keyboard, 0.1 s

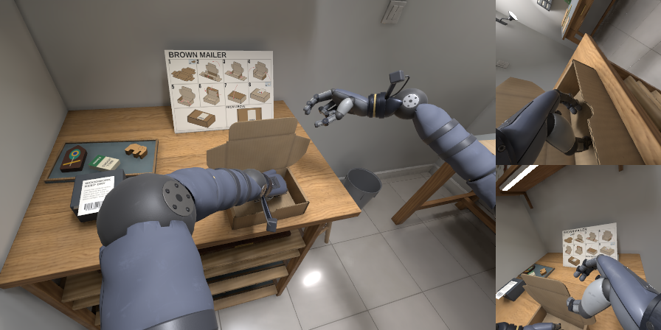R 219 344 560, -78 58 -22, -36 -13 93, 41, tips 16 19 124, 24 75 125, 6 75 125, -10 41 67, -21 39 60. L 123 588 465, -14 91 39, -89 6 -45, 52, tips 14 -13 124, 23 -80 125, 7 -80 125, -9 -40 66, -22 -39 60. Base. Camera 1437, 8 70 71, 99 -11 0

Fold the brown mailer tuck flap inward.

R> a1 r1
